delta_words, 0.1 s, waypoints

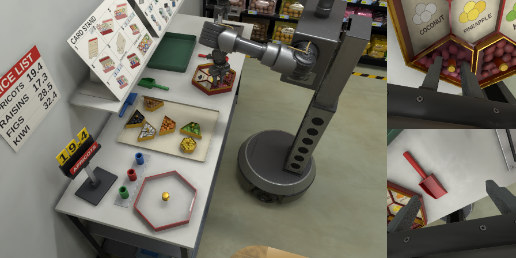R 163 983 1631, 0 100 0, 56 0 83, 110. L 135 1134 1260, 0 100 0, 87 0 49, 32. Base. Camera 1186, 0 78 63, 100 1 0

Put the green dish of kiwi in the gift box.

R up 1 L right 1 up 10 tipaway 0 B500500500
